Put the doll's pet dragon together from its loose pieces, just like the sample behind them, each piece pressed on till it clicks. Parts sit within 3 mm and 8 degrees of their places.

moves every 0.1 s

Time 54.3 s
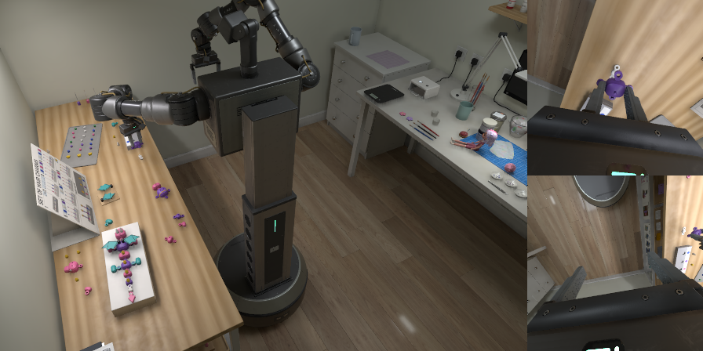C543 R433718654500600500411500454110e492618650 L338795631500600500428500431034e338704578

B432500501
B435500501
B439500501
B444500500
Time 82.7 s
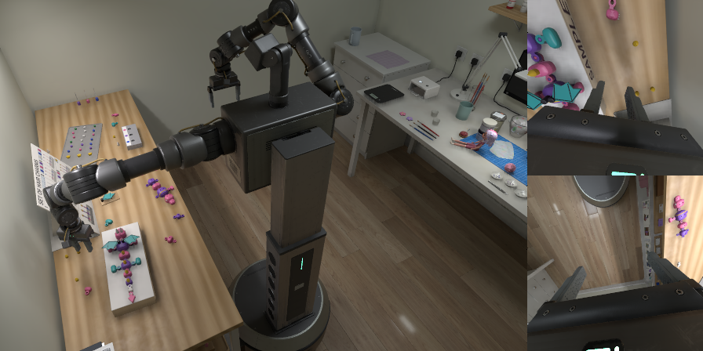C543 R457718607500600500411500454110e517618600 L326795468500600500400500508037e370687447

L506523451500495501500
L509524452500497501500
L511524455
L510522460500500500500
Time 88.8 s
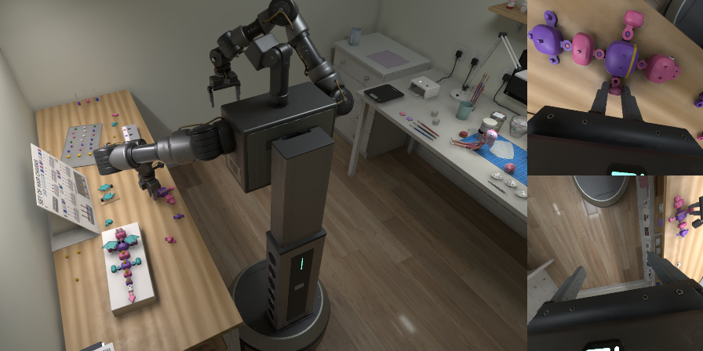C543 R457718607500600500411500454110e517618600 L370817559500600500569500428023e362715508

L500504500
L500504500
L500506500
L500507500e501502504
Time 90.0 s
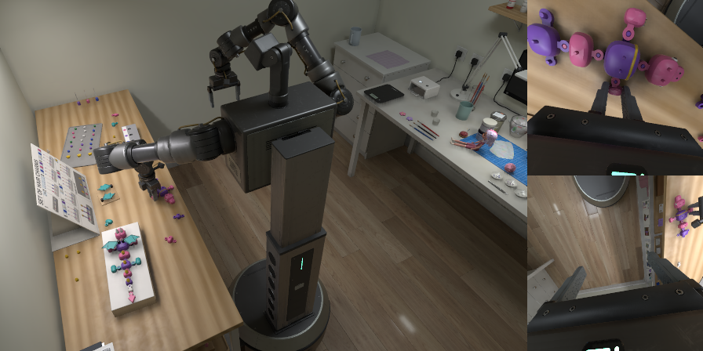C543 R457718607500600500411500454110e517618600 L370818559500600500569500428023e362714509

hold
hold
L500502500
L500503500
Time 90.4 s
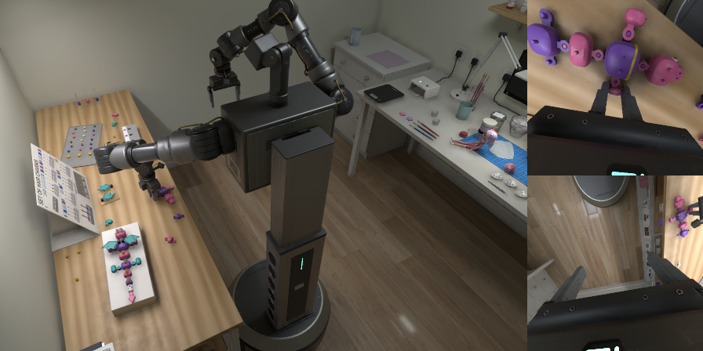C543 R457718607500600500411500454110e517618600 L370818559500600500569500428023e362714509

L500503500
L500501500500500500510
L501500500500500500509
hold
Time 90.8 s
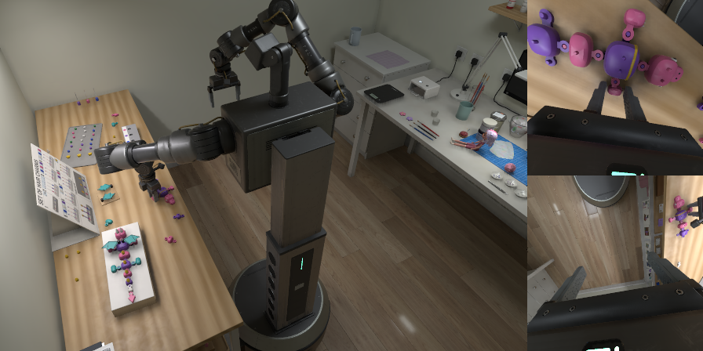C543 R457718607500600500411500454110e517618600 L370819559500600500569500428033e362715509

hold
L500498499
L500487499
L497476498500499500500
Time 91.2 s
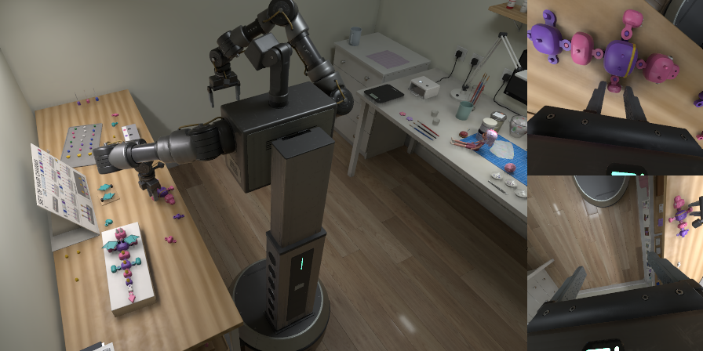C543 R457718607500600500411500454110e517618600 L369815559500600500569500428032e361714508

L487470490500494500500
L476472478500488500500
L465481469500483500500
L459491465500481500511
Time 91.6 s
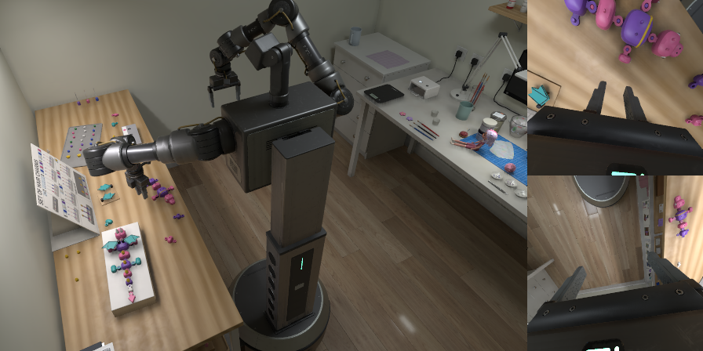C543 R457718607500600500411500454110e517618600 L359806549500600500581500442032e359707498

L457497463500479500500
L457499464500478500500
L457500463500478500500
L458502464500479500500
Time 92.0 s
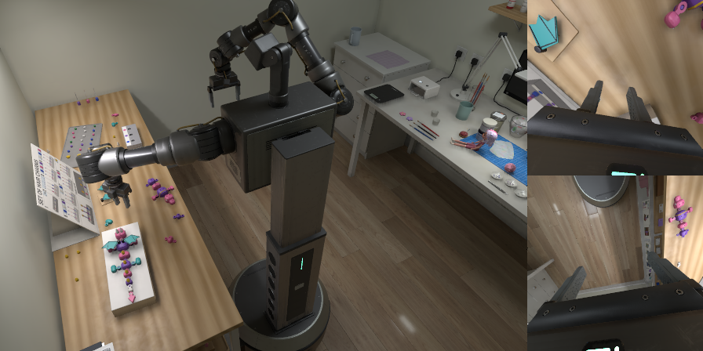C543 R457718607500600500411500454110e517618600 L340805534500600500595500470043e359704487

L461506466500482500500
L466509470500486500500
L476512480500491501500
L487513489499494501500
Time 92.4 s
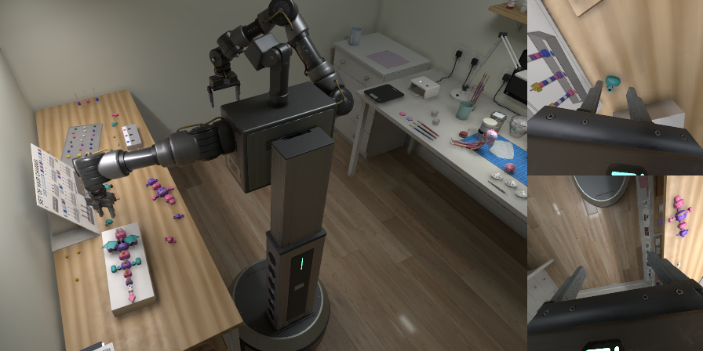C543 R457718607500600500411500454110e517618600 L328810523500600500599500488043e359704483

L495508497
hold
hold
hold
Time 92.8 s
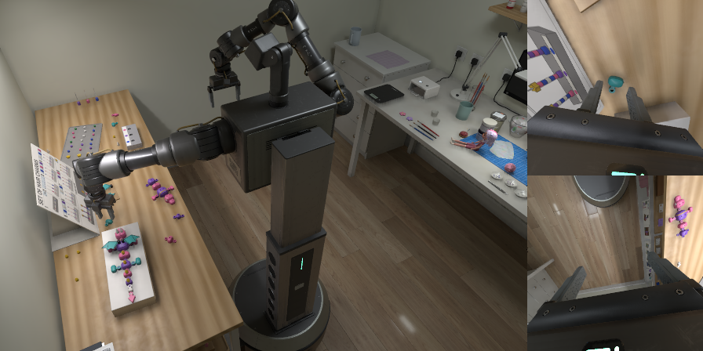C543 R457718607500600500411500454110e517618600 L327811523500600500599500489043e359706485

L501509500500501500500
L501518500500502500500
L501519500
L500514500
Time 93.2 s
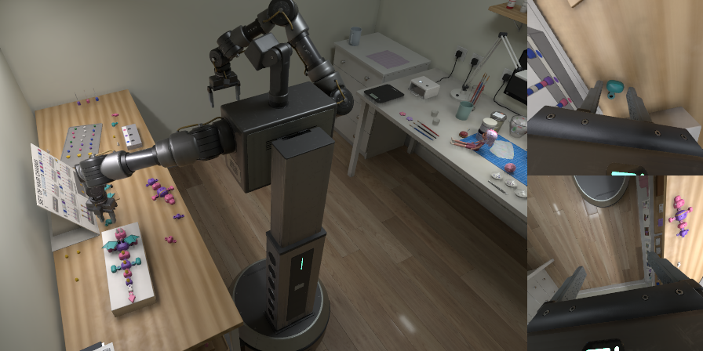C543 R457718607500600500411500454110e517618600 L327817522500600499599500487043e360709487

L500507500
L501503500
hold
hold
L500499500500500500460
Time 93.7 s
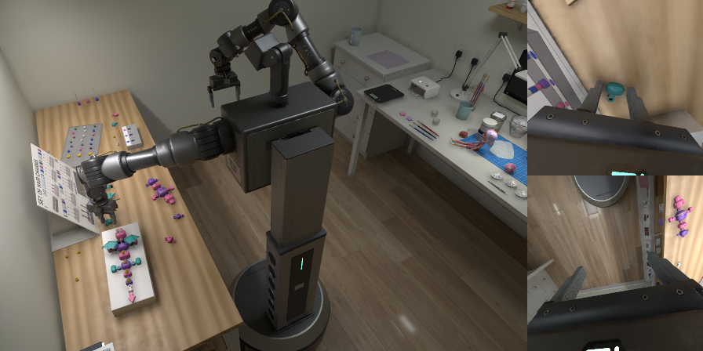C543 R457718607500600500411500454110e517618600 L327819523500600500599500487043e360710488

L500499500500500500460
L500500500500500500460
L500500500500500500468
L500498500
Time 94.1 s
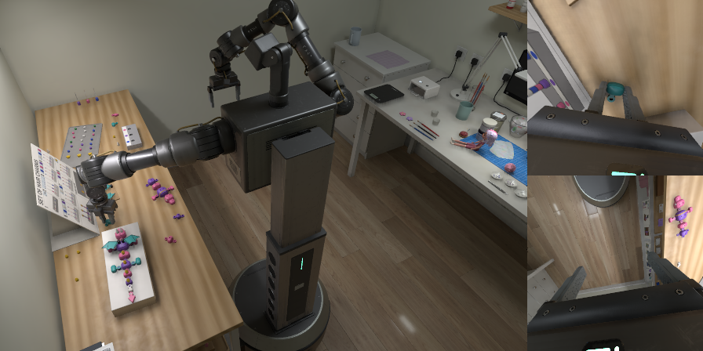C543 R457718607500600500411500454110e517618600 L327819522500600500599500487029e360710488

L501487501500501500500
L503475505500502500500
L510467517500505500500
L519467530500508500500
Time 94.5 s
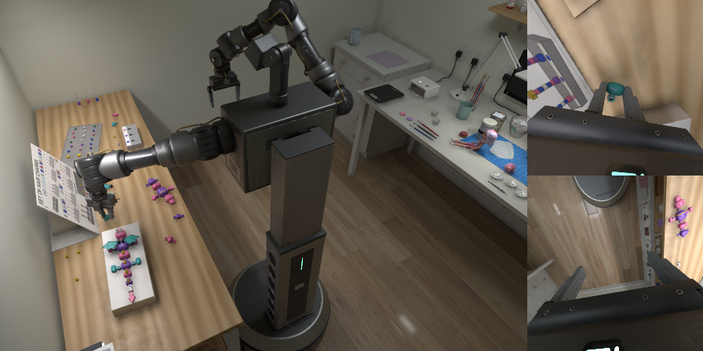C543 R457718607500600500411500454110e517618600 L329810525500600500599500484029e359706485

L526475541500511500500
L528486547500513499500e497497527
L529493550500514499500
L530496551500514500500
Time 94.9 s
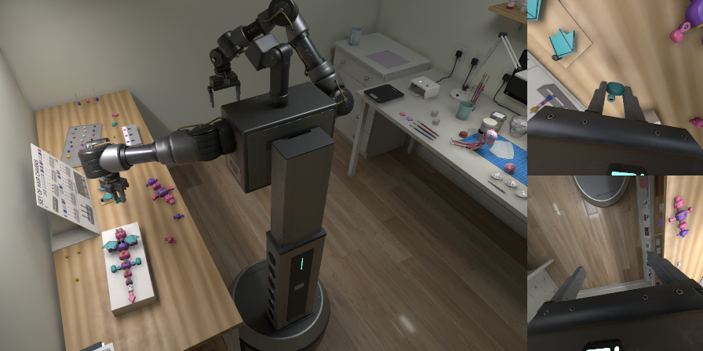C543 R457718607500600500411500454110e517618600 L339803541500600500595500469029e358704494

L531498549500515500500
L531499550500516500500
L530500550500515500500
L530502551500515500500
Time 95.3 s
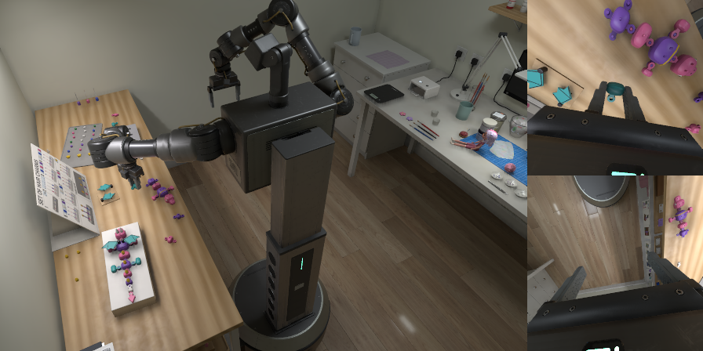C543 R457718607500600500411500454110e517618600 L353802565500600500585500447029e360706511

L531504550500514500500
L530505549500513500500
L528509546500511500500
L525513540500509500500
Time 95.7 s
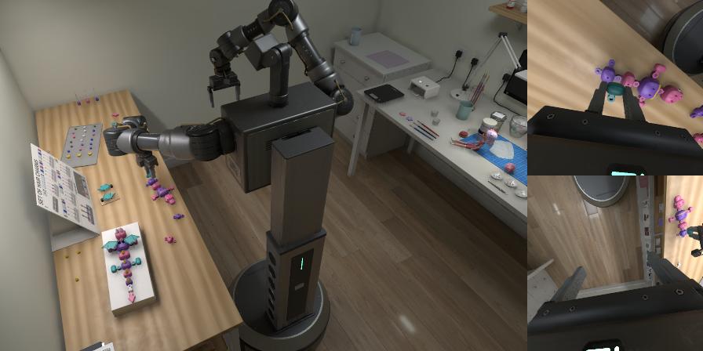C543 R457718607500600500411500454110e517618600 L365805586500600500573499432029e367710531

L516517527501506500500
L509517515501504500500
L502511504
hold
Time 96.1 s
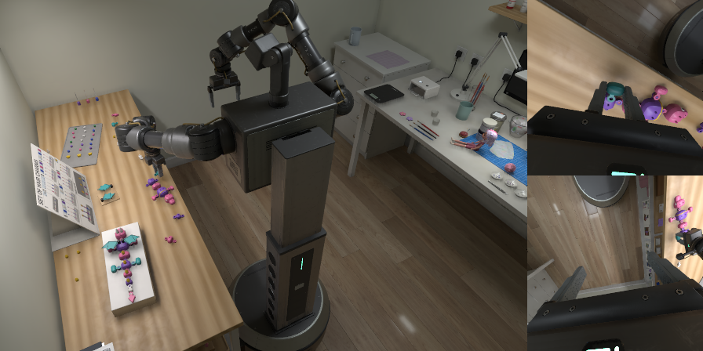C543 R457718608500600500411500454110e517618600 L370811593500600500568500427029e372714540

L500500499
hold
hold
hold
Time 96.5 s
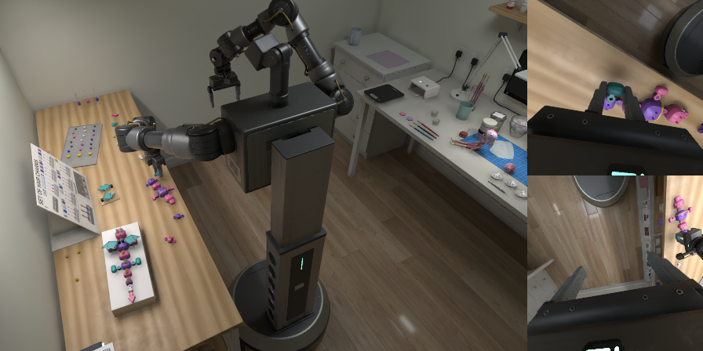C543 R457718607500600500411500454110e517618600 L370811593500600500568500427029e372714539

L500505500
L500509500500501500500
L500511500
L500509501
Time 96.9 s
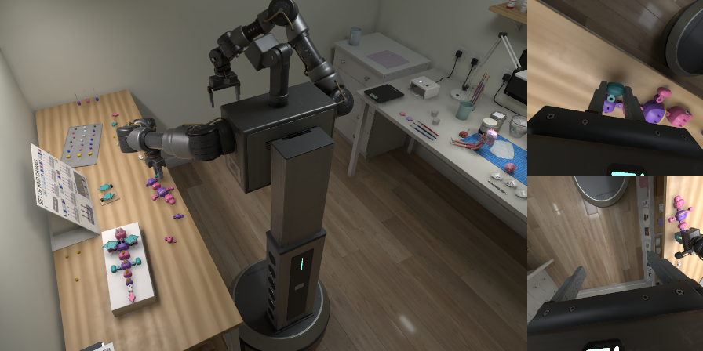C543 R457718607500600500411500454110e517618600 L370814593500600500568500426029e373716540

L500507501
L500505500
L500504499
L500504499
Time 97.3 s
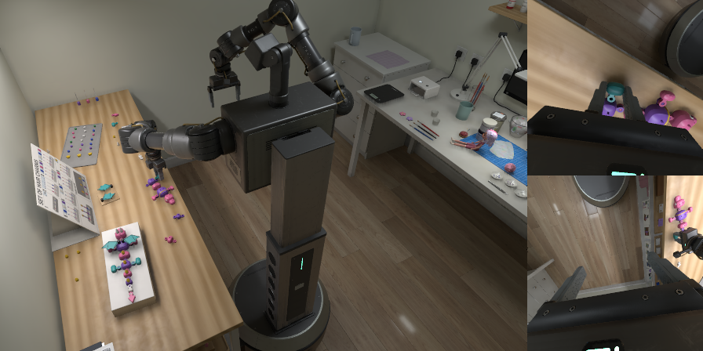C543 R457718607500600500411500454110e517618600 L370817593500600500568500426029e374717541

L500504500
L500504500
L500506500
L501507500
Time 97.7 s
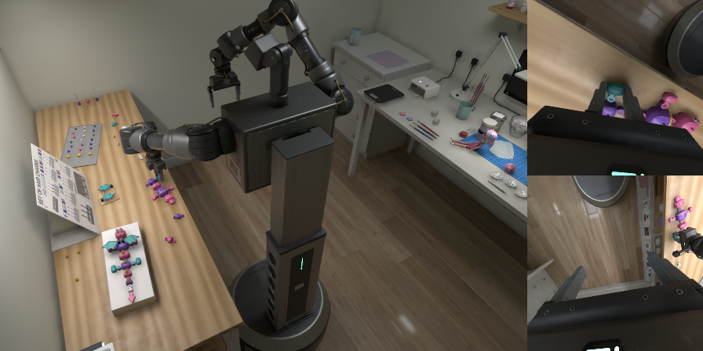C543 R457718607500600500411500454110e517618600 L370818593500600500568500427029e374718541

L501507500
hold
L501504500
L500500500
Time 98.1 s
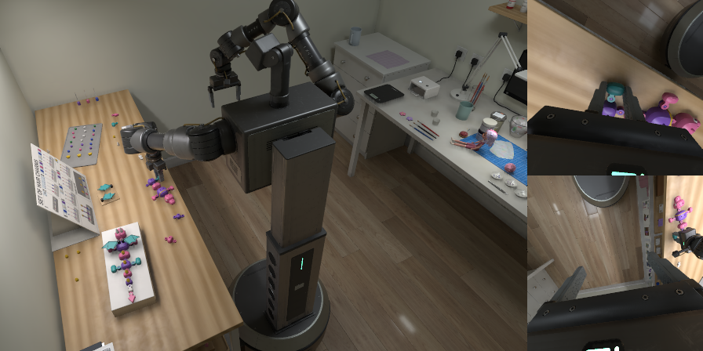C543 R457718607500600500411500454110e517618600 L370819593500600500568500427029e375718541

L500498500
L501496500
L501495500
hold
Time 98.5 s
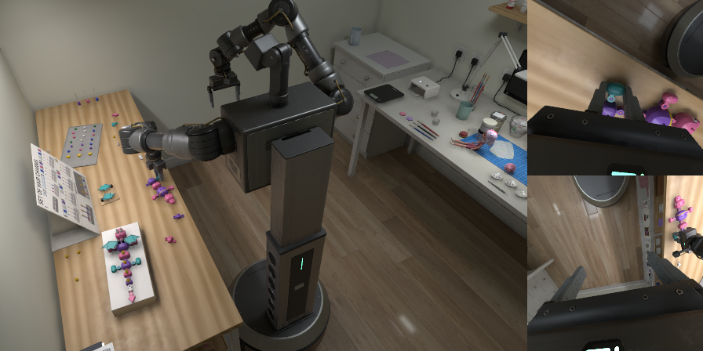C543 R457718607500600500411500454110e517618600 L370818593500600501568500426029e374718541

hold
L500500500499500500500
hold
hold
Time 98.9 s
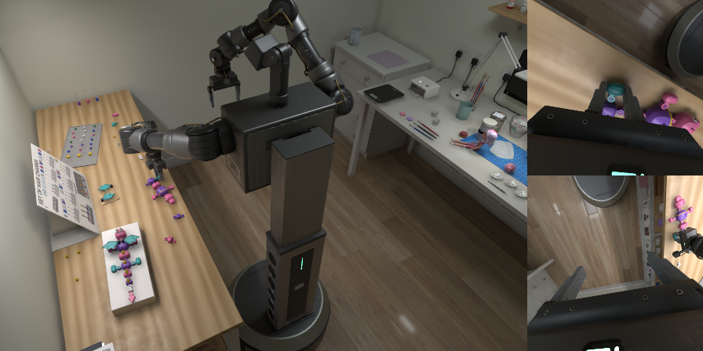C543 R457718608500600500411500454110e517618600 L370818593500600500568500426029e374717541

hold
hold
L501499499
hold
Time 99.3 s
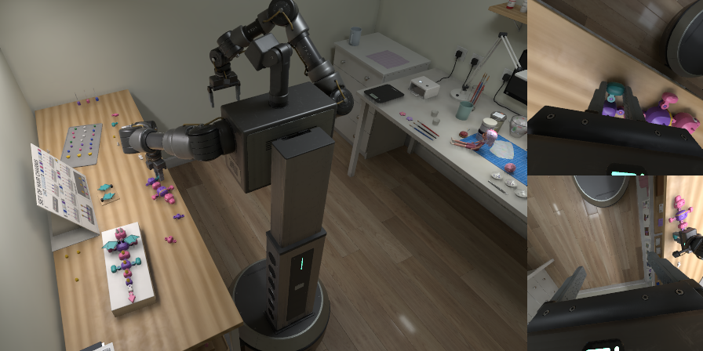C543 R457718607500600500411500454110e517618600 L370818593500600500568500426029e374717541

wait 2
L500501500
L500502500
L501502500
L501501500500500500510
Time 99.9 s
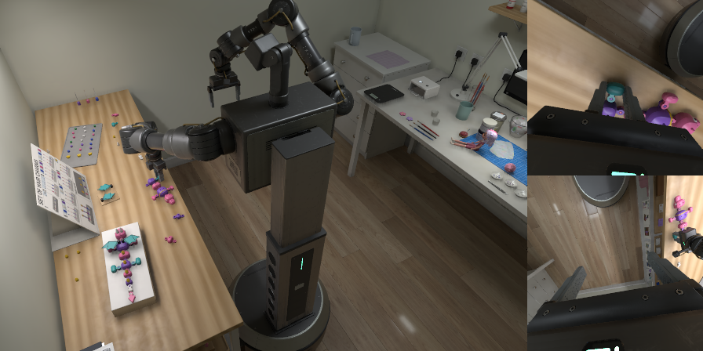C543 R457718607500600500411500454110e517618600 L370818593500600500568500426029e374718541

L501500499500500500509
L500499499
hold
L500498500
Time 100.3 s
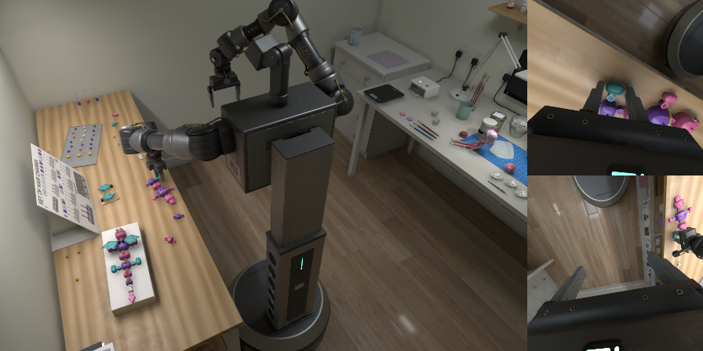C543 R457718607500600500411500454110e517618600 L370818593500600500568500426038e374718541

L499489499
L495478495
L485475482
L475478468
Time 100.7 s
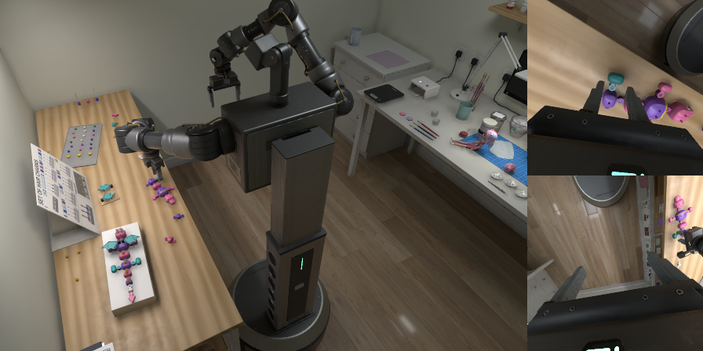C543 R457718608500600500411500454110e517618600 L367811590500600500568500426038e370713537

L468481459
L468483456500499500487
L469485455500495500500
L471486454500492500500
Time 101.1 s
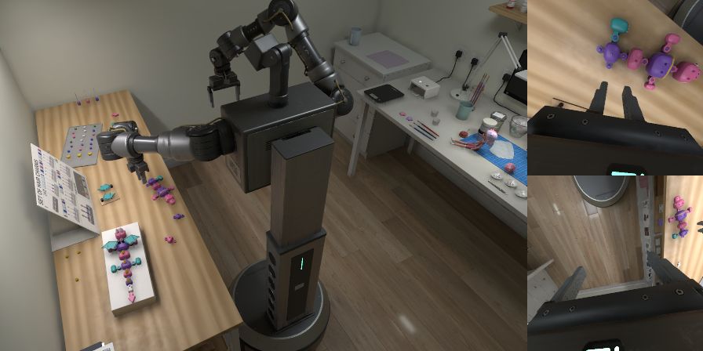C543 R457718607500600500411500454110e517618600 L354804572500600500570501429025e362707519

L473488452499489500500
L474490450499487500500
L475492449500484499500
L477493449500483499500
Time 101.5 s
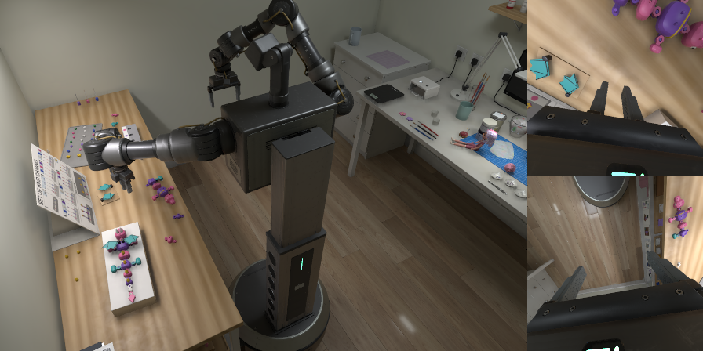C543 R457718607500600500411500454110e517618600 L343800552500600500582500443025e358703500

L479495448500483500500
L482497447500482500500
L483498446500481500500
L483499446500481500500
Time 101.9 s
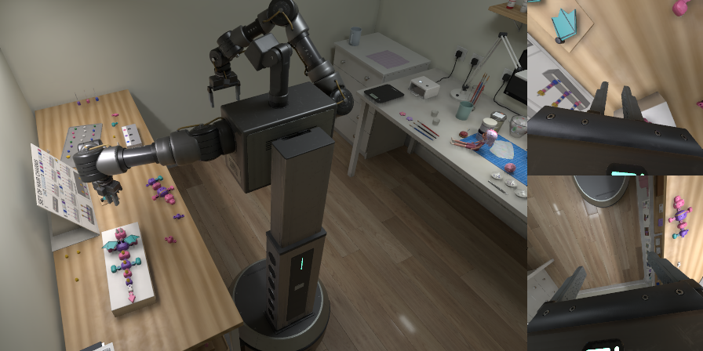C543 R457718607500600500411500454110e517618600 L335798532500600500593500463025e358699482

L484501446500481500500
L485503445500481500500
L486504444500481500500
L487504444500482500500
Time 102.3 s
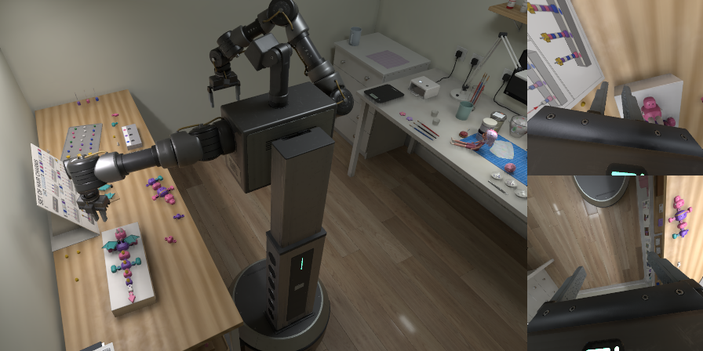C543 R457718607500600500411500454110e517618600 L328799506500600500600500494025e361696468

L489505446500483500500
L489506445500484501500
L490507445500486501500
L490508444500487500500
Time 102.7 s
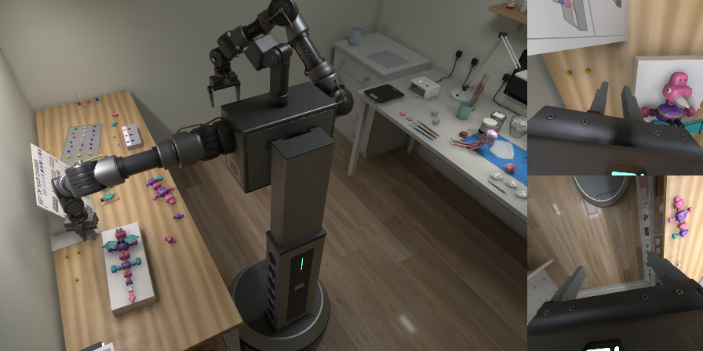C543 R457718607500600500411500454110e517618600 L323802483500600500599500517025e364692458

L491509446500490500500
L491510446499493500500
L492512449500496500500
L493513454
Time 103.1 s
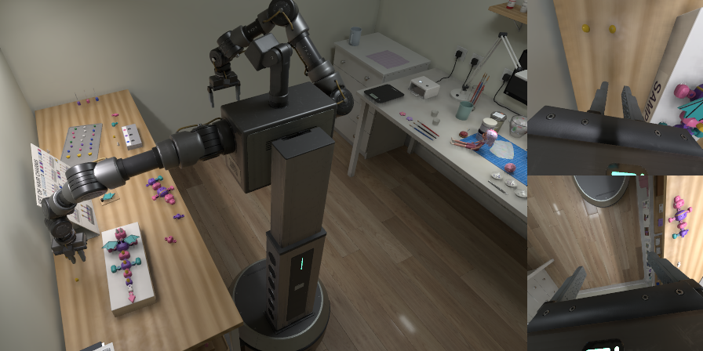C543 R457718607500600500411500454110e517618600 L320806463500600500596500528025e365693456

L495512465
L497510478
L499506490
hold
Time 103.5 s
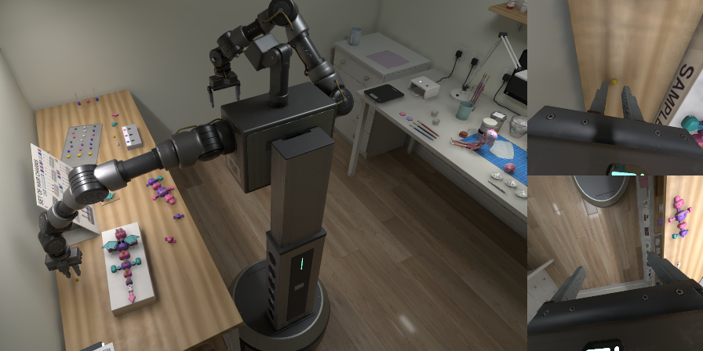C543 R457718607500600500411500454110e517618600 L318811450501600500596499528025e365696457

hold
L501499500
L500501500
L500509500
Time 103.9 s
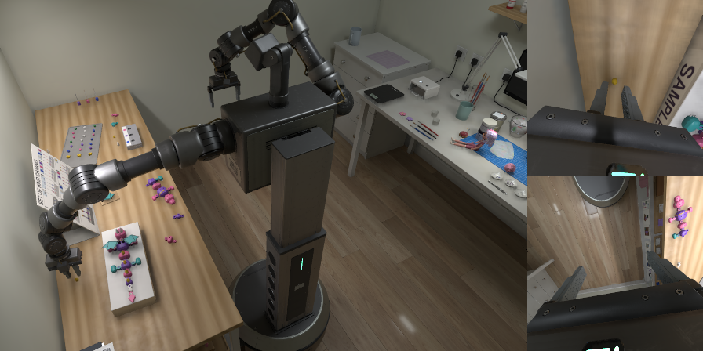C543 R457718607500600500411500454110e517618600 L318811450500600500596500528025e365696457

L500518500
L500519500
L500514500
L500507500
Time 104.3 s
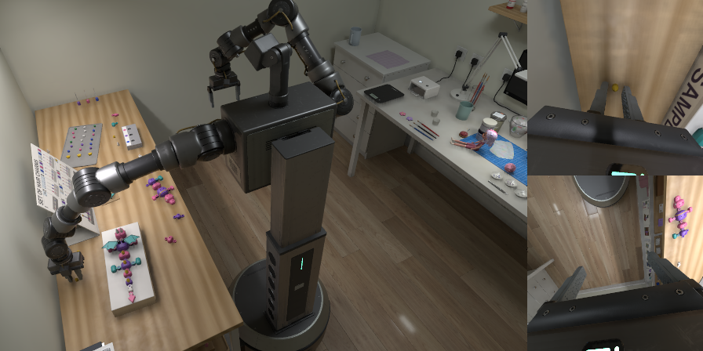C543 R457718607500600500411500454110e517618600 L318818450500600500596499528025e365703460

L501503500
L501500500
hold
hold
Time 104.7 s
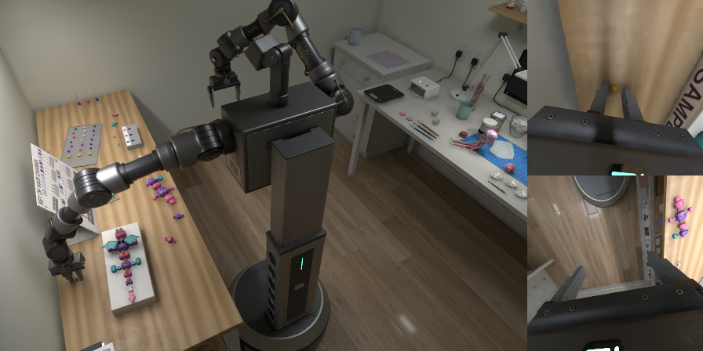C543 R457718607500600500411500454110e517618600 L318818450500600500596500528025e365703460

L500500500500500500475
hold
hold
hold
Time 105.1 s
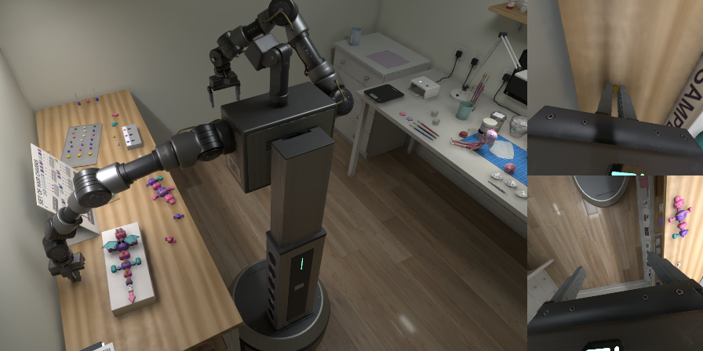C543 R457718607500600500411500454110e517618600 L318819450500600500596500528011e365703460

L500498501
L501492506
L503484514
L506479528500499500500
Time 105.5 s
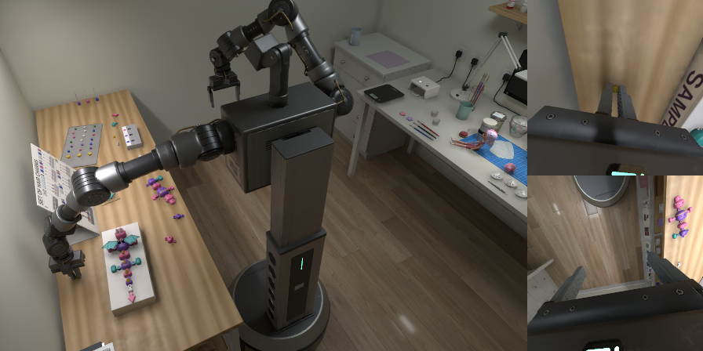C543 R457718607500600500411500454110e517618600 L318815453500600500596500528011e365700459

L509479540
L511479548500499500500
L511480549499498500500
L512482550500498499500
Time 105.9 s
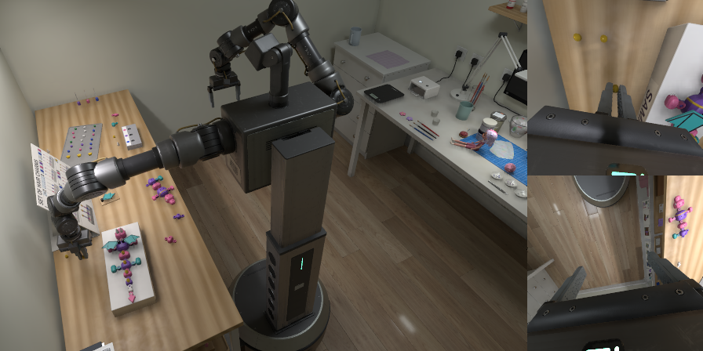C543 R457718607500600500411500454110e517618600 L322807471499600500595501530011e365693457

L513484550500498499500
L514485551500498499500
L514486551500498500500
L515488552500498500500
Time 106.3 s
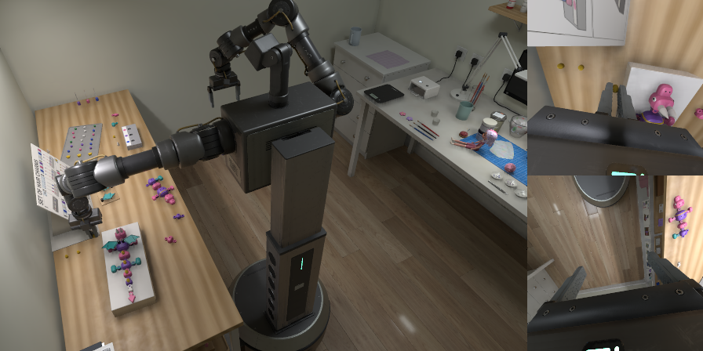C543 R457718607500600500411500454110e517618600 L328800492500600500594500533011e364692459

L517491552500497500500e491505520
L518494551500497500500
L519495552500498500500
L521499550500498499500
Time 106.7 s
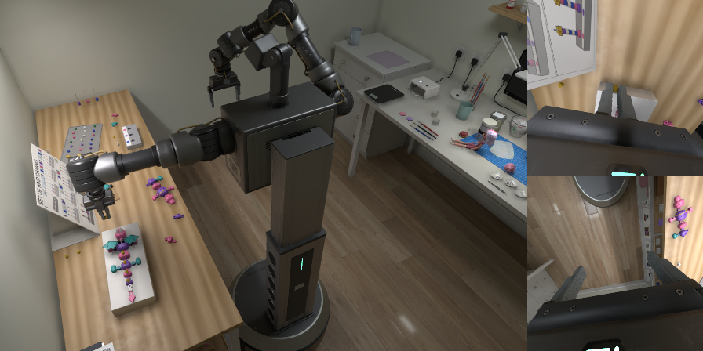C543 R457718607500600500411500454110e517618600 L335797514499600500593501536011e361695469

L522500550500497499500
L523502550500497500500
L524504550500498500500
L525506548500498500500
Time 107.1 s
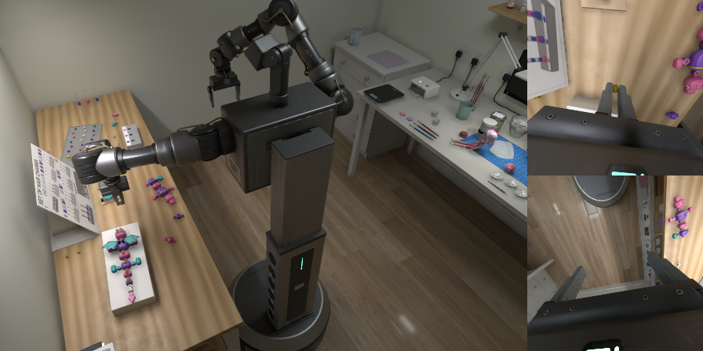C543 R457718607500600500411500454110e517618600 L344798534500600500592500540011e358700483

L526507548500498500500
L526507547500498500500e500509543
L526508548500498500500
L526508547500498500500
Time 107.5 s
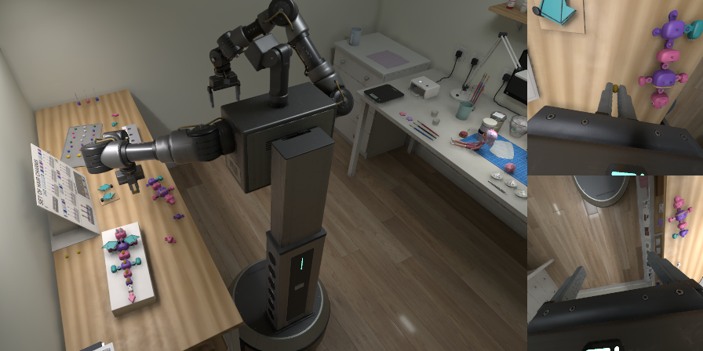C543 R457718607500600500411500454110e517618600 L355801554500600500591500543011e358704501

L527509545500498500500
L526508542501498500500
L524508538
L518506530
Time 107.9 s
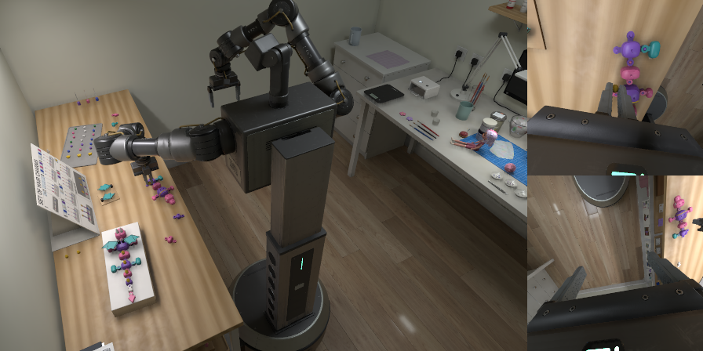C543 R457718607500600500411500454110e517618600 L366805572500600500589500545011e362710518

L512504520
L506501510
L503500503500499500500
hold
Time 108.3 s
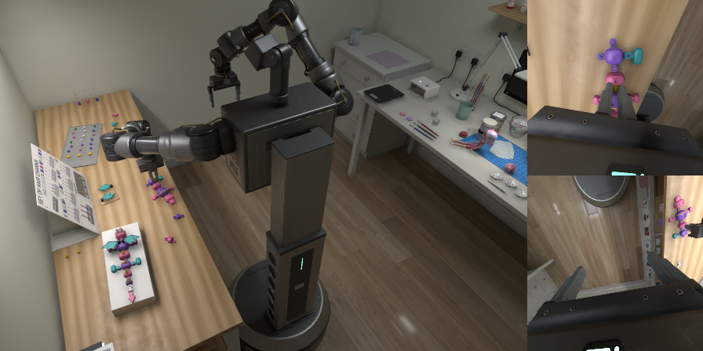C543 R457718608500600500411500454110e517618600 L369806578500600500589500545011e364711523

hold
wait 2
L499500500
hold
hold
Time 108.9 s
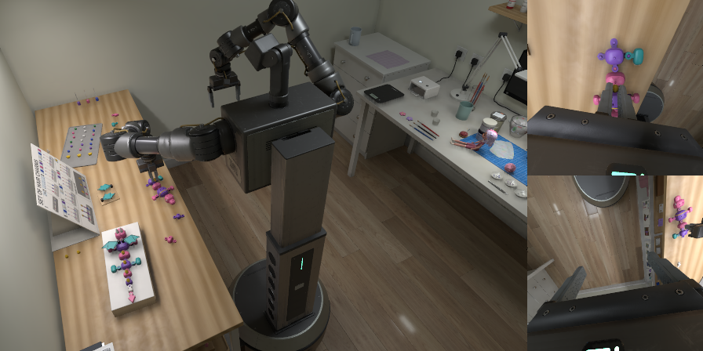C543 R457718607500600500411500454110e517618600 L369806578500600500589500546011e364711523

hold
L501506500
L501511500
L501511500
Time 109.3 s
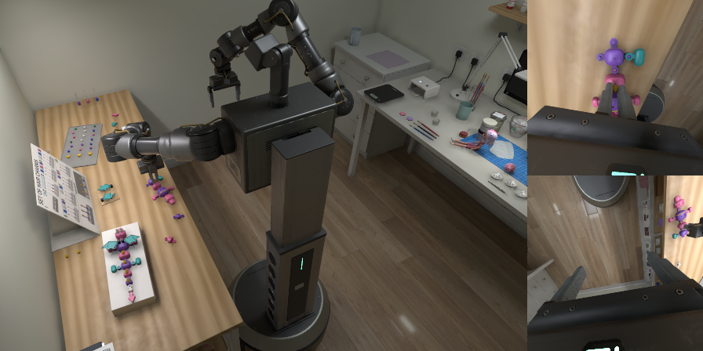C543 R457718607500600500411500454110e517618600 L369809578500600500589500546011e364712524

L501507500
L501505500
L500503500
L500503500
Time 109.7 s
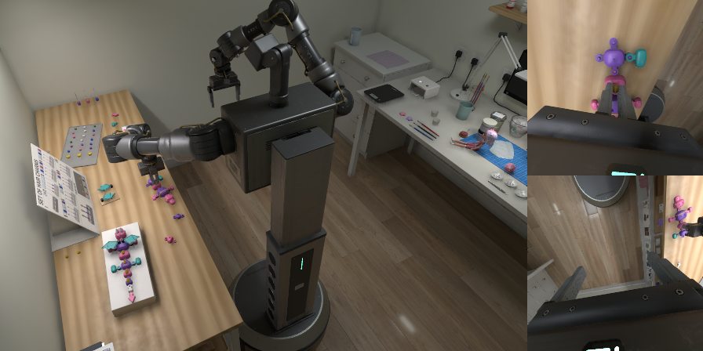C543 R457718607500600500411500454110e517618600 L369811578500600500589500546011e365714524

L500504500
L501506500
L500507499
L500507499
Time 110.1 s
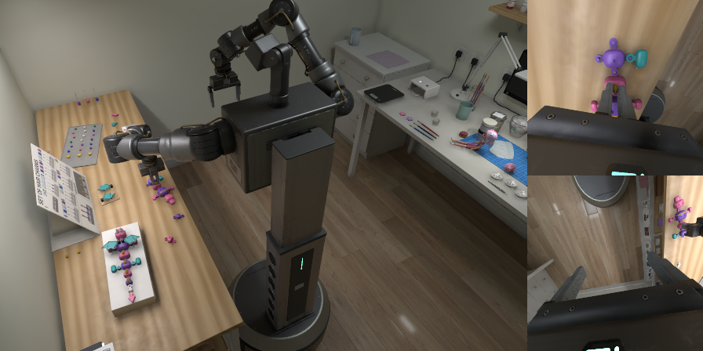C543 R457718607500600500411500454110e517618600 L369812578500600500589500546011e365714524

L500507499
L500504499
L500502499
L500499499
